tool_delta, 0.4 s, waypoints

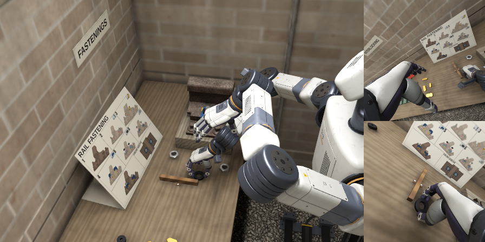R 4 1206 1029, -3 99 -10, -97 0 24, 36, tips 15 22 124, 24 73 125, 7 73 125, -9 40 59, -21 40 54. L 64 824 862, 0 100 0, 100 0 -6, 96, tips 15 12 123, 21 -106 124, 4 -106 125, -13 -107 122, -28 -104 102. Base. Camera 1223, -4 66 75, 100 6 0

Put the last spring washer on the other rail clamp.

R498501465501499499486t502517496i499490498m499492498r499501498l500501497 L500500500 B500500500
